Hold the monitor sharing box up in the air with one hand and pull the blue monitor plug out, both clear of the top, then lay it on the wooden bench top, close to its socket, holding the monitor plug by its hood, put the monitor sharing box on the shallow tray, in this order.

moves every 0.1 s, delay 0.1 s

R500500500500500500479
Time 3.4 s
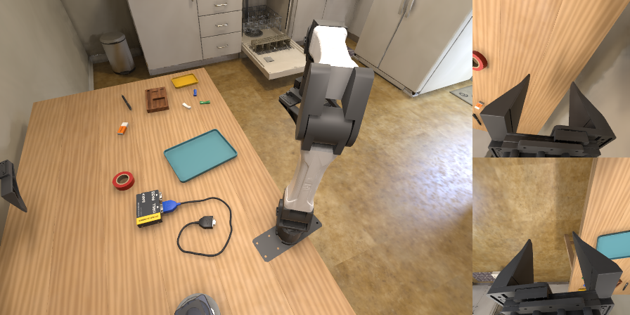C550 R557618378502600502414503449075 L368628311502600500415501448075

R494502501500502501500 L505501501502500501500
R485506502500505503500 L514501504505501502500
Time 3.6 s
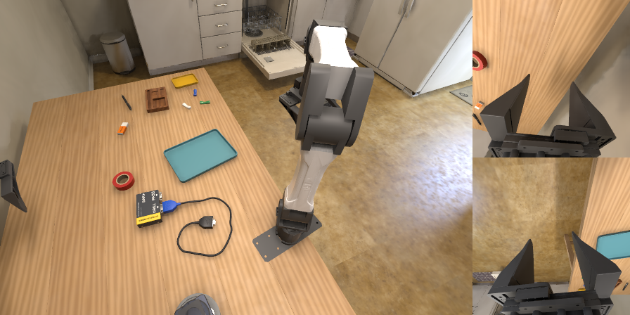C550 R557618378502600502414502449062 L368628311502600500415501448075

R471510503500510504500 L527503506508502504500
R456514503499514506500 L541504508512504506500
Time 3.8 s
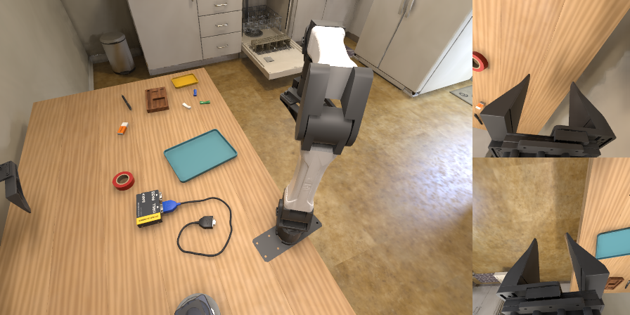C550 R554619379500600502412501453054 L371629312500600502414502449075

R445515501497518508500 L551505509515505507500
R441514499496520508500 L554505509516505507500
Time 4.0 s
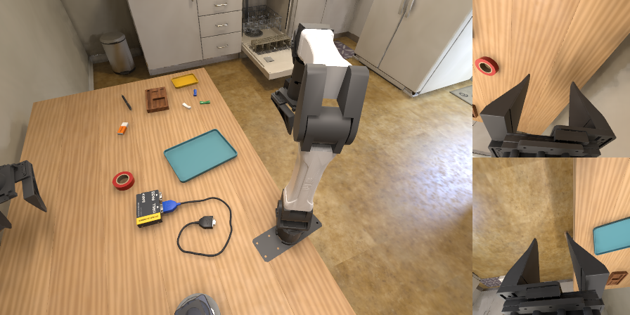C550 R545621379496600502408497462054 L380631314497599511412502452075

R438513495495521508500 L556507509516504508500
R439512492494521508500 L556509508515504508500
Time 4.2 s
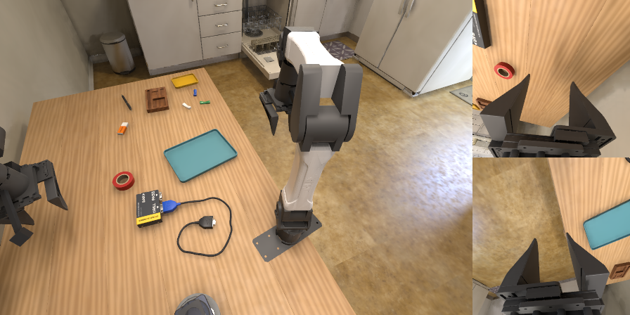C550 R533623379491600501403492476054 L391632316493597522410504456075

R439511489492521507500 L557510508515505507500
R439510486491521506500 L557509508516505507500
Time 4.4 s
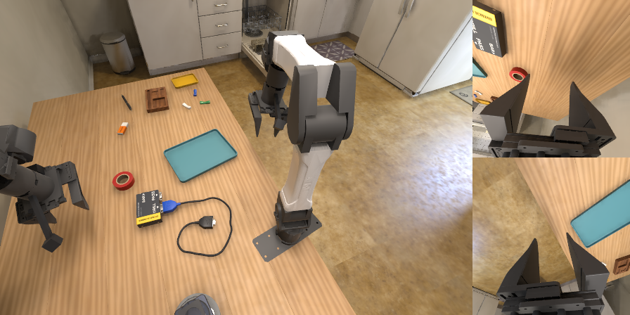C550 R521624377486599498401486490054 L403634318489594532409504459075

R439510482490521505500 L557508508516504507500
R441510478489521505500 L557509508516504507500
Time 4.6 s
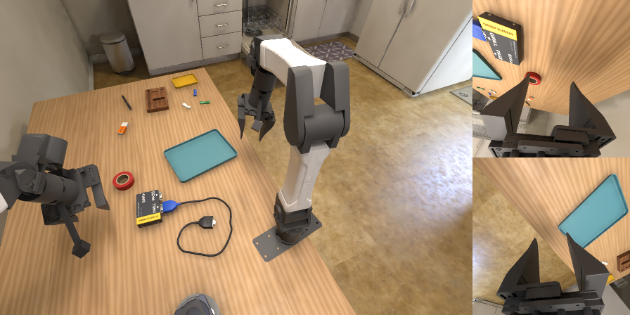C550 R509626374482598495402482505054 L414636320487590542407504463075

R443508475488521504500 L555511508515504507500
R444507472486521503500 L553515507513504508500
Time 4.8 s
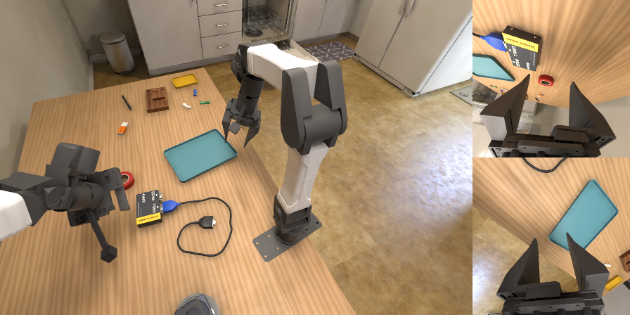C550 R498627370478597491404480521054 L425638322484584552406503466075

R446505470485521501500 L543515506510504507500
R447506467484521500500 L532514503507503506500
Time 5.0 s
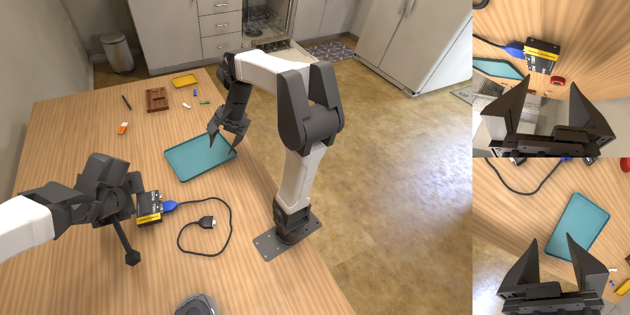C550 R487628364474596486409481536054 L436640324482578560405502469075

R451507464483521498500 L518510500
R455508462482520497500 L507507500501500502500
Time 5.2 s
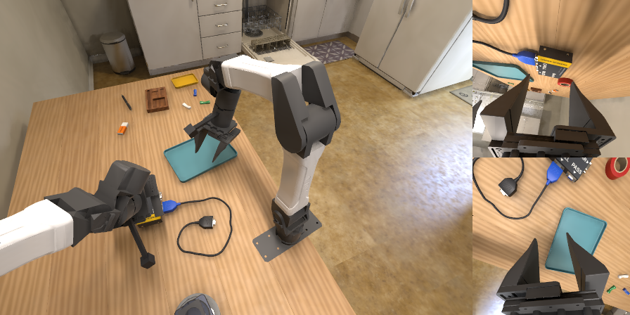C550 R477628358472594480415485550054 L441641325481575564404500472075

R464507467485517496500
R474506474489512497500 L501503500
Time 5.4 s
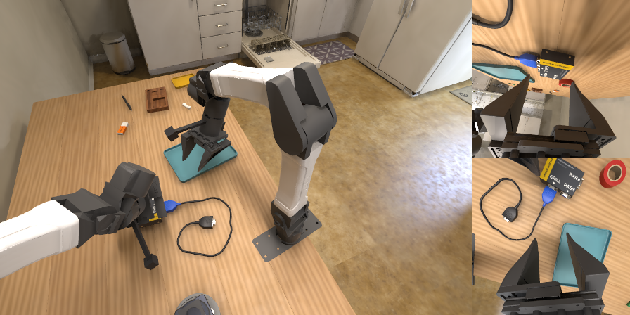C550 R469629351471592473422493562054 L442642325481575564404500472075

R485504483493507498500
hold
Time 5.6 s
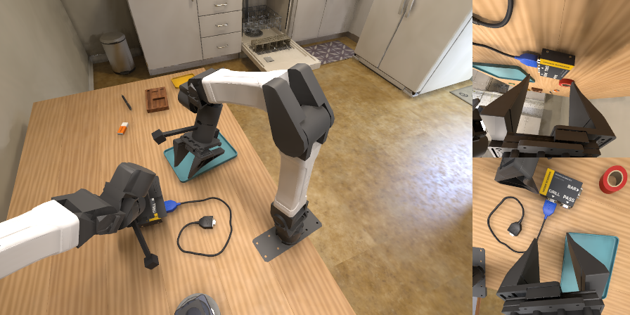C550 R465629347471591470427499568054 L442642325481575564404500472075

hold
hold
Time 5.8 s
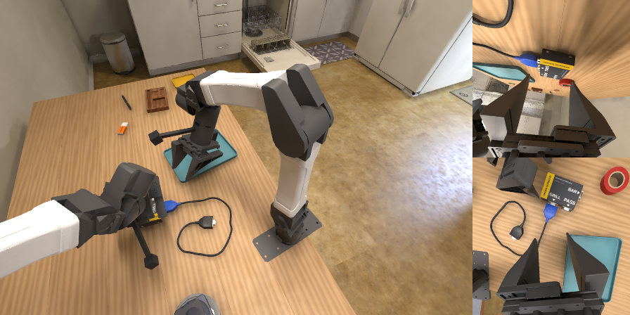C550 R464629346471591469427500569054 L442642325481575564404500472075

L498509501500499502500
L496515502500499504500
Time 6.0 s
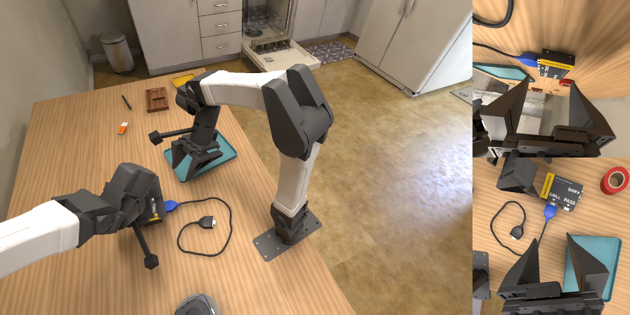C550 R464629346471591469427500569054 L442642325481575564404500472075

L494522503500499505500
L493526503500499505500
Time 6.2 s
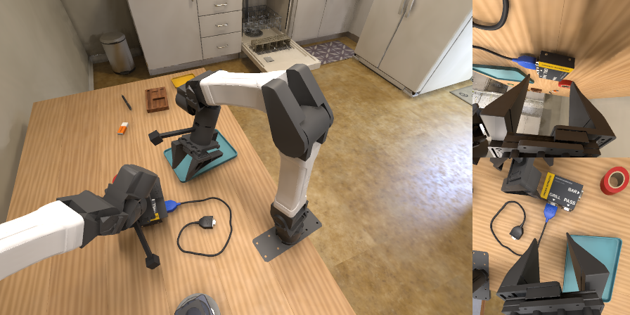C550 R464629346471591469427500569054 L441645325479574564404498471075

L495527502
L497525500
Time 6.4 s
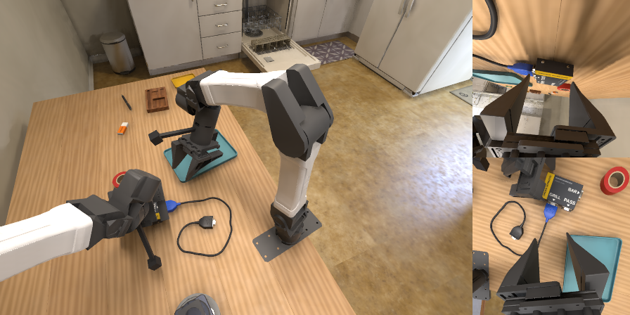C550 R464629346471591469427500569054 L441649326477573564405496470075

L497520500
L496514500
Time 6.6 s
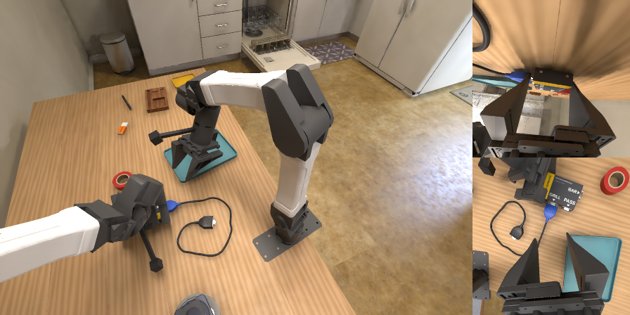C550 R464629346471591469427500569054 L441653326477573564405496471075

L496509499
L496506499499499501500
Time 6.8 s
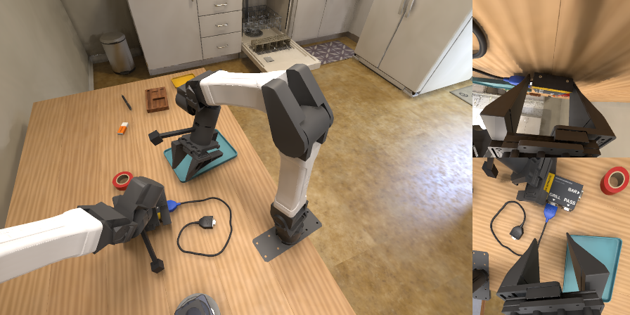C550 R464629346471591469427500569054 L441655326477573564404496471075

hold
hold
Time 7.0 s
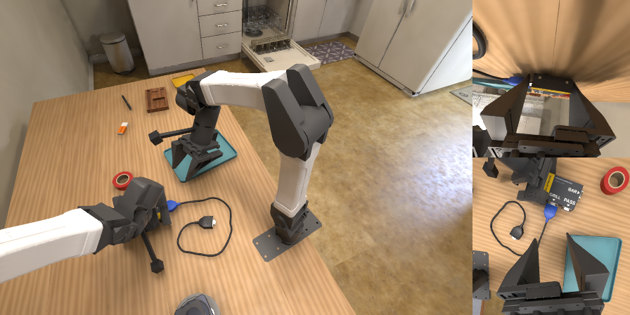C550 R464629346471591469427500569054 L441655326477573564405496470075

L497505499499499501460
L497505499499499501460
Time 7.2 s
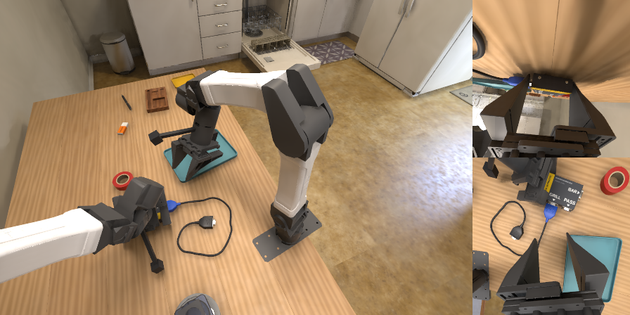C550 R464629346471591469427500569054 L441655326477573564405496470075

L497504499499499501460
L497504499499500501490
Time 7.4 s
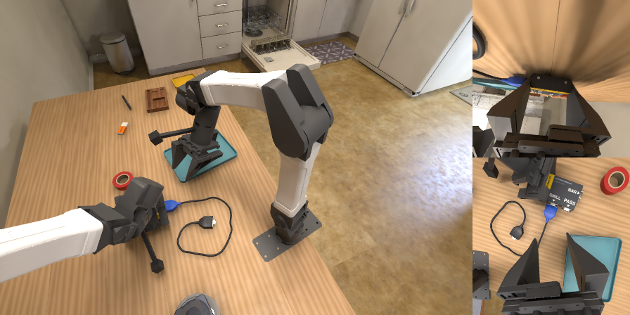C550 R464629346471591469427500569054 L441655326477573564405496470065

R498503498 L497502500500499501490
R496502496 L500490505503498500490
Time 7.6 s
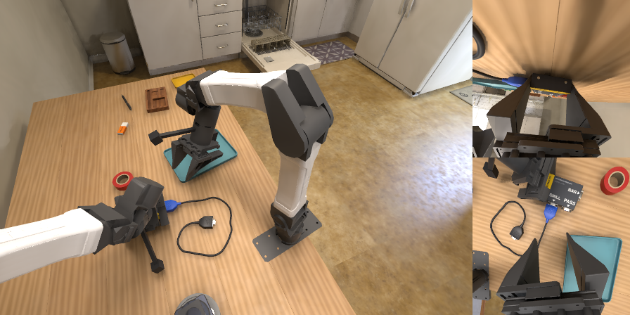C550 R464629346471591469427500569054 L441655326477573564405496470065

R494500494 L502476509506496499500
R492500490500501501500 L504466508507492499500
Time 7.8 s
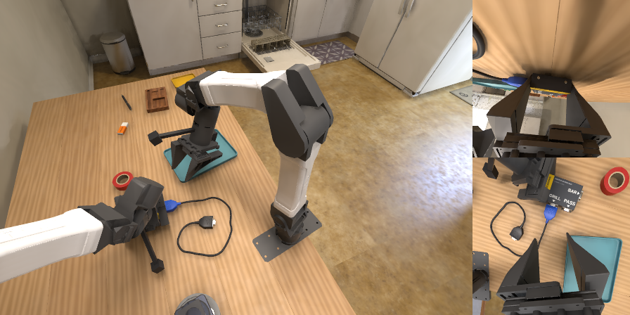C550 R464629345471591469428500569054 L441655326477573564405496470065

R489500488 L508459506508488498500
R488499487 L512461503508482498500
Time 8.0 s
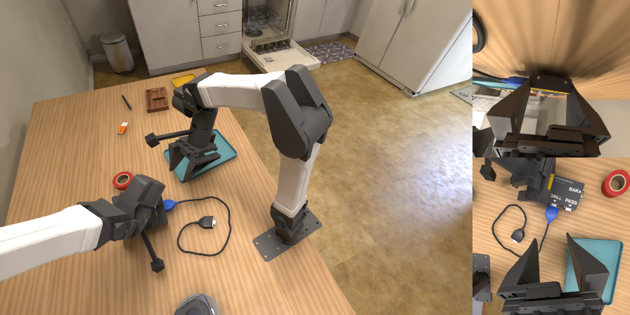C550 R462630343471591469428500569054 L440652325472574562407494465065

R488499487501502501500 L513466501508477499500
R488500486 L512471500507475500500
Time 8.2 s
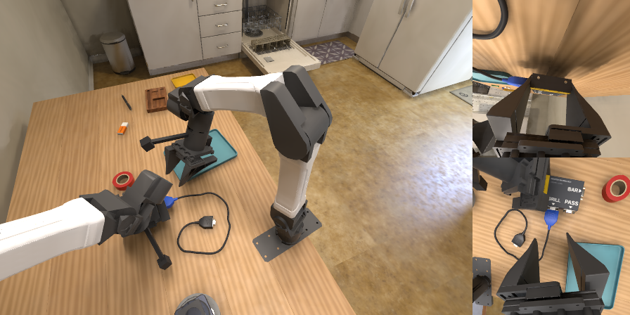C550 R460630341471591469428501569054 L442646323465573559412495453065

R489500487 L510476499506476501500
R492501491502501501500 L507481499505482501500
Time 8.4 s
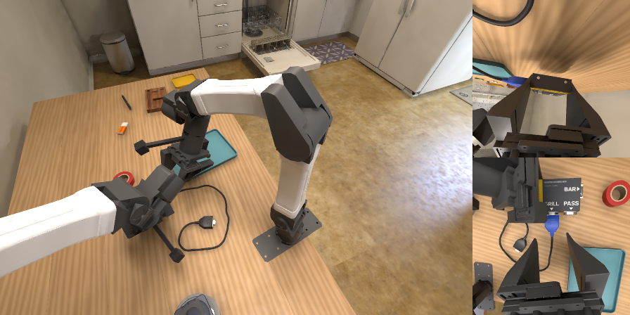C550 R457630338470590469429501570054 L444642322456572553421496439065

R495501494 L505484501505487501500
R497501497501501500500 L503488504
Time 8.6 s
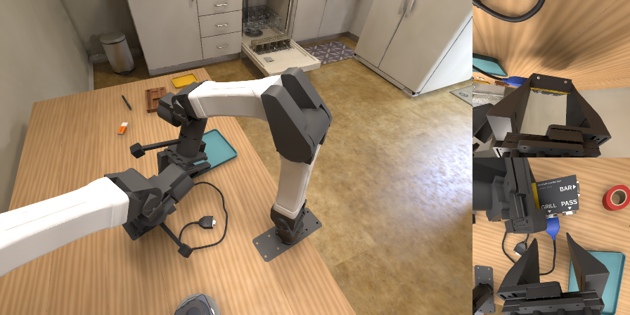C550 R456630336470590470429500571054 L445640320450572548428495431065

L502490507506497501500
hold
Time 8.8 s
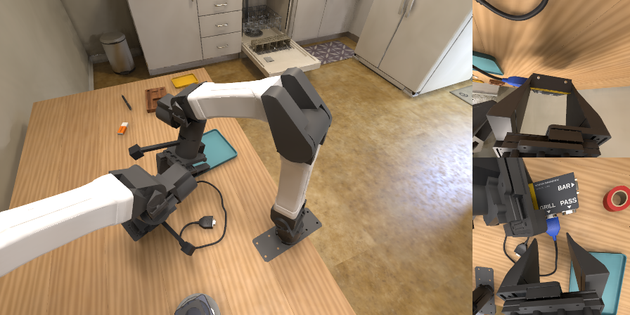C550 R456630336470590470429500571054 L446639320448572546430496428065

hold
R498507497499500500500
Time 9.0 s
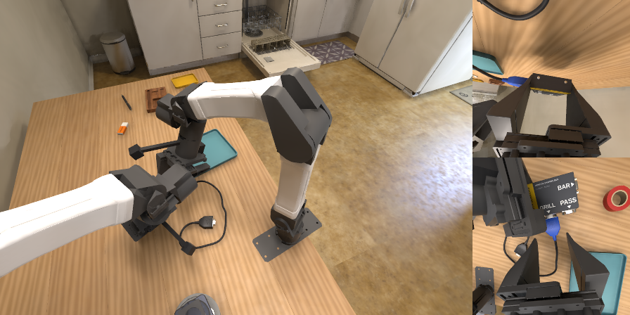C550 R456630336470590470429500571054 L446639320448572546431496428065

R496514495498499500500
R495521493496499501500
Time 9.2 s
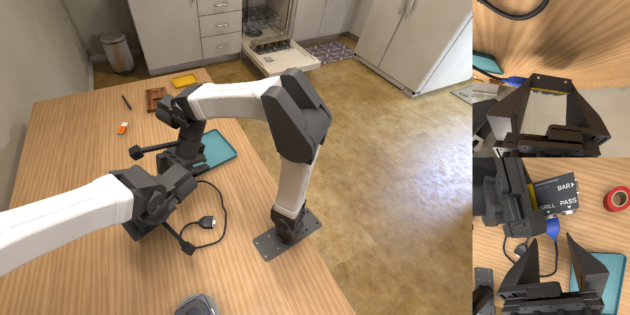C550 R455631335470590469429500571054 L446639320448572546431496428065

R494526492496499501500
R494526490
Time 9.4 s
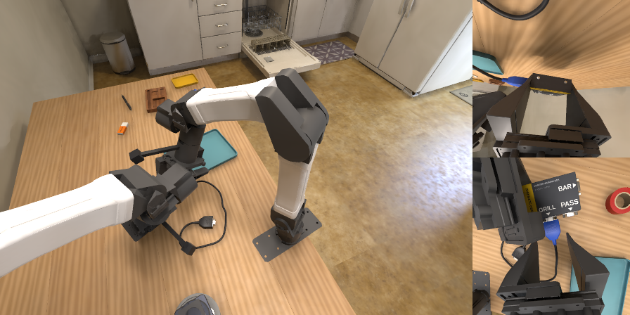C550 R454635334469589468429500570054 L446639320448572546431496428065

R494522490
R496517493498500500500
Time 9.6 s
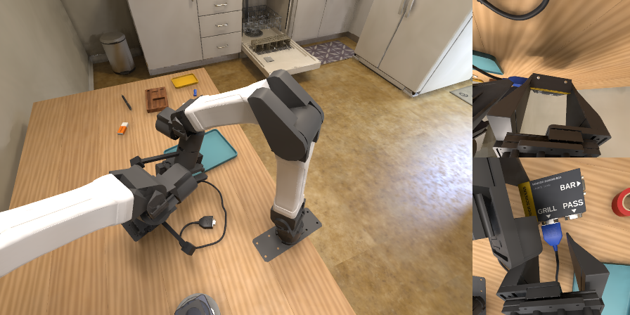C550 R453639333469589467428501570054 L446639320448572546431496428065

R498513495
R499509496
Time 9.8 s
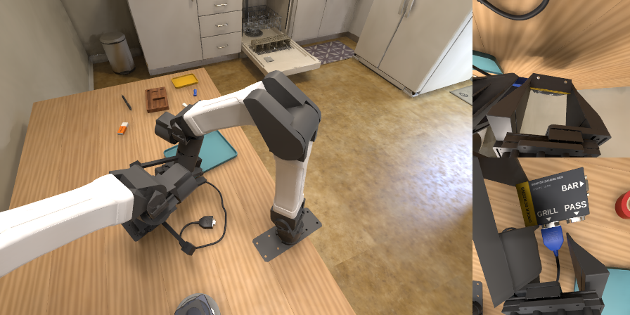C550 R452642332469589466428501570054 L446639320448572546431496428065

hold
hold
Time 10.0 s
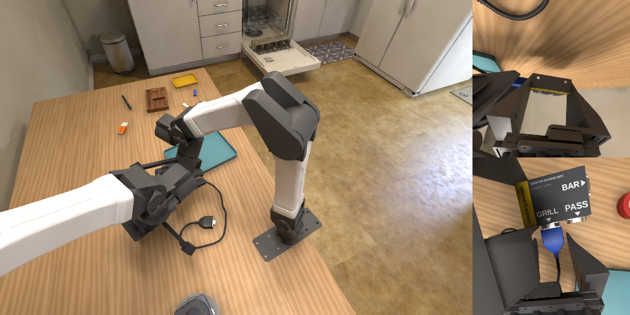C550 R452642332468589466428501570054 L446639320448572546431496428065

R500504497499500499460
R500504497499500499460
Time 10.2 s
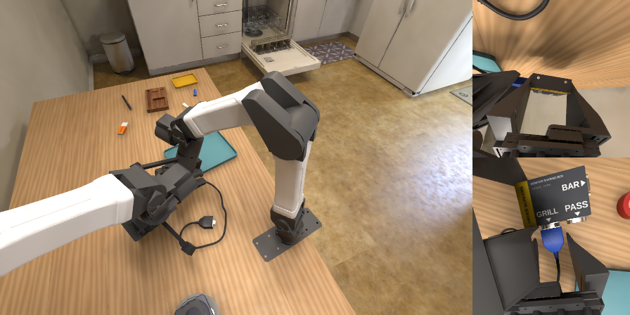C550 R452642332468589466428501570052 L446639320448572546431496428065

R500504498498500499460
R501504496
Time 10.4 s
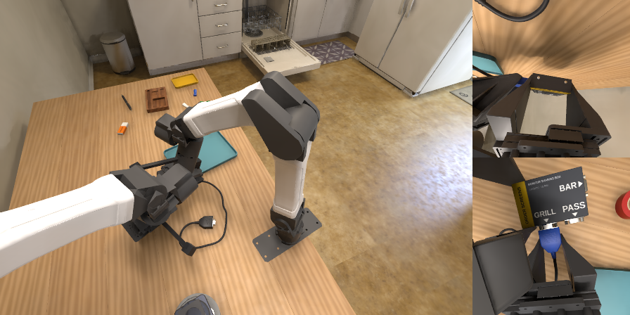C550 R452642332468589467428500570033 L446639319448572546430496428065

R502505497498500498500 L498492506504499503500
R509508504501501495500 L484494495498499508500
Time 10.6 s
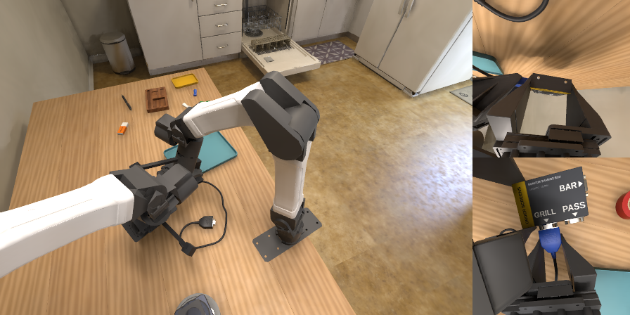C550 R452643332468589467428500570033 L446639319448572546430496428065

R516512512503504491500 L469496482492499514500
R521517518504508486500 L459496473488497518500
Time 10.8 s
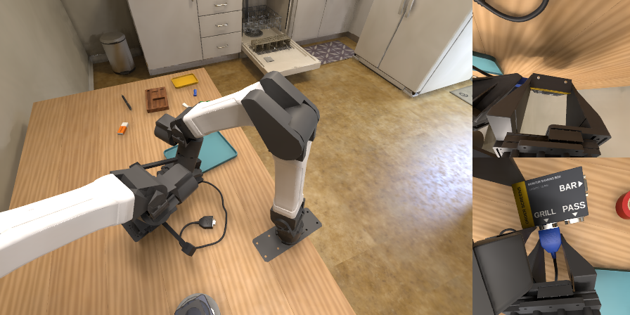C550 R452643333468589467429500570033 L445639319447572545431494428065

R527521524506511482500 L448495463484495522500
R530522522508504483500 L443494455477500526500
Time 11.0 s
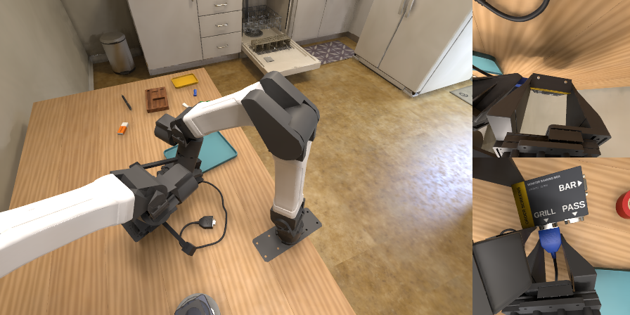C550 R452643333469589468430502571033 L445639319447571545431495427065

R533523520510498484500 L440493448470505531500
R534524524509505482500 L439493449474501529500
